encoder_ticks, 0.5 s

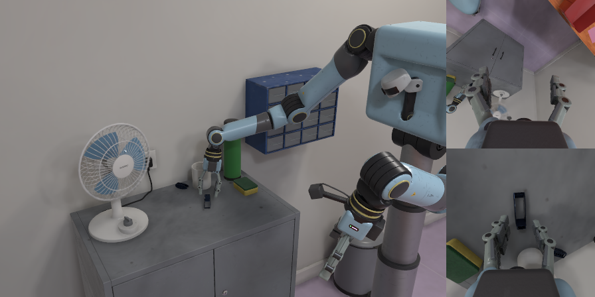R joints 22 33 50 41 -68 -86, 484 -530 37, 22 8 -97, 86 -48 15, 45. L joints 45 10 72 28 -109 128, 610 251 303, 15 -32 -94, 84 54 -5, 104. Torso joints 708. Camera 1153 756 870, -46 -79 -41, -86 50 -1
2295,2421,2618,2512,1280,1074,45,2565,2164,2872,2370,809,3499,104,708

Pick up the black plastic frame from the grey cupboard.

2331,2399,2534,2497,1324,1038,45,2565,2164,2871,2370,809,3499,104,708
